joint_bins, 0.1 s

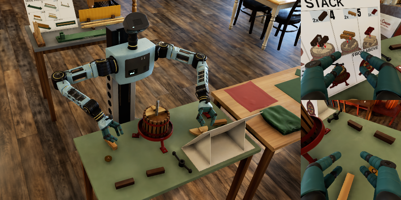R joints 109 105 -115 120 94 -38 76, 482 -377 869, 69 33 -65, 42 -91 -1, 39, tips 19 -28 131, 19 28 131, -19 28 131, -19 -28 131. L joints 83 42 -90 85 -126 24 -55, 706 109 911, 78 -46 -42, -50 -86 0, 40, tips 19 28 131, 19 -28 131, -19 -28 131, -19 28 131. Torso joints 571. Base. Camera 1493 -930 2046, -62 48 -62, 58 82 5

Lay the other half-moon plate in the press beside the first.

128 128 128 128 128 128 128 91 128 128 128 128 128 128 128 128 128 128 128 128 128 128 128 128 128 128 128 92 128 128 128 128 128 128 128 128 128 128 128 128 128 128 127 129
